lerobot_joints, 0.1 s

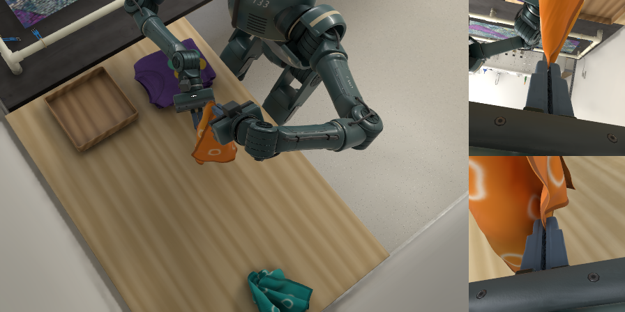R joints 60 9 -74 105 -144 44 31, 425 205 978, 36 84 -40, 91 -40 -3, 2. L joints 120 66 -92 83 150 -96 119, 421 274 1216, -7 -79 -61, 100 -9 0, 2. Torso joints 361. Base. Camera 789 751 2298, -28 -30 -91, -80 60 4
{"right_j1.pos": 60.4, "right_j2.pos": 9.4, "right_j3.pos": -74.5, "right_j4.pos": 104.9, "right_j5.pos": -143.9, "right_j6.pos": 44.5, "right_j7.pos": 30.9, "right_grip.pos": 2, "left_j1.pos": 119.9, "left_j2.pos": 65.9, "left_j3.pos": -92.2, "left_j4.pos": 82.5, "left_j5.pos": 149.9, "left_j6.pos": -96.1, "left_j7.pos": 118.5, "left_grip.pos": 2, "t1.pos": 361.4, "forward.pos": 0.0, "left.pos": 0.0, "turn_left.pos": 0.0}

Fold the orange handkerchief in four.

{"right_j1.pos": 66.6, "right_j2.pos": 11.4, "right_j3.pos": -75.2, "right_j4.pos": 105.5, "right_j5.pos": -134.5, "right_j6.pos": 47.9, "right_j7.pos": 26.4, "right_grip.pos": 0, "left_j1.pos": 118.9, "left_j2.pos": 67.2, "left_j3.pos": -92.1, "left_j4.pos": 82.3, "left_j5.pos": 149.1, "left_j6.pos": -95.5, "left_j7.pos": 116.3, "left_grip.pos": 0, "t1.pos": 361.4, "forward.pos": 0.0, "left.pos": 0.0, "turn_left.pos": 0.0}
